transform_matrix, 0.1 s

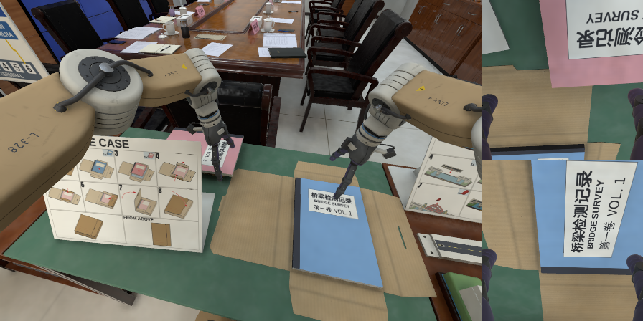R 545 -174 98, 0 19 -98, -100 1 0, 126, tips 0 -75 146, 0 73 147. L 539 163 94, 0 -23 -97, 100 -1 0, 126, tips 0 74 147, 0 -74 147. Base. Head 13 46. Camera 103 16 565, 68 15 -72, 22 -98 0
right matrix: -0.010 -1.000 0.002 0.545 -0.982 0.010 0.189 -0.174 -0.189 0.000 -0.982 0.098; gripper: 0.126; thumb: 0.000 -0.075 0.146; index: 0.000 0.073 0.147
left matrix: 0.009 1.000 -0.001 0.539 0.973 -0.009 -0.229 0.163 -0.229 0.001 -0.973 0.094; gripper: 0.126; thumb: 0.000 0.074 0.147; index: 0.000 -0.074 0.147
base: 0.000 0.000 0.000
head: 0.218 0.800

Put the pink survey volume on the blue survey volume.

right matrix: -0.010 -1.000 0.002 0.545 -0.982 0.011 0.189 -0.175 -0.189 0.000 -0.982 0.098
left matrix: 0.009 1.000 -0.001 0.539 0.973 -0.009 -0.230 0.162 -0.230 0.001 -0.973 0.095; thumb: 0.000 0.073 0.147
base: -0.001 0.050 0.001
head: 0.217 0.799
